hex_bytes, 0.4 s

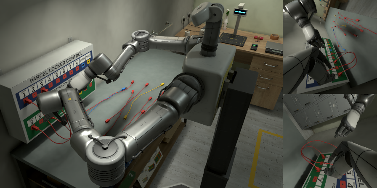R -319 708 1017, -52 81 29, -52 -3 -85, 10, tips 15 32 135, 16 69 135, 7 47 80, -11 44 71. L -379 697 841, -57 81 15, -29 -2 -96, 10, tips 16 -32 134, 16 -70 135, 7 -47 77, -11 -44 70. Base. Camera 1028, 2 56 83, 100 -3 0

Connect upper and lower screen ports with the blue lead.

BAE6216C498698A9F2E5E800800800800800800800800800800800800B727987FB6468B55FEE6E80080080080080080080280F8208008008008048017FF
